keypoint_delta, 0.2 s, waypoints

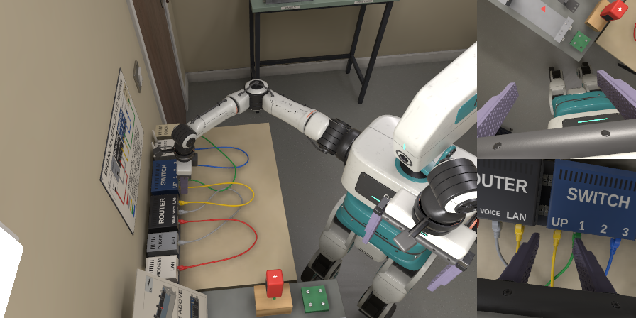R -240 1107 745, -15 99 -2, -8 0 100, 54. L 286 698 283, 0 100 0, -73 0 69, 128. Base. Camera 2075, -3 79 61, 100 4 0

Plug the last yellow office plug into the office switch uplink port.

R532462503500499491499499508 L500500501 B500500500
